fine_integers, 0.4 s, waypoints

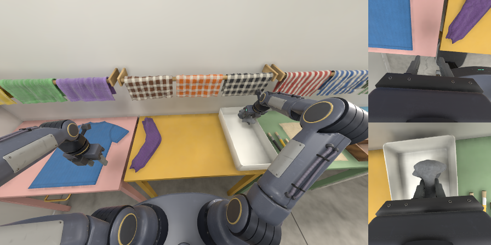R 585 -439 121, 40 -1 -92, -1 -100 0, 23. L 290 359 172, -1 1 -100, 0 -100 -1, 48. Base. Head -3 49. Camera 50 -4 691, 66 -3 -75, -5 -100 0
58487,-43896,12052,30705,-147,6469,2344,28967,35925,17212,-31360,-7,106,4825,0,0,0,-519,8494

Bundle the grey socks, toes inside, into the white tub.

62396,-45974,7685,30684,-153,6504,1989,28983,35942,17200,-31367,-7,112,4825,-9,20,-1,-545,8494
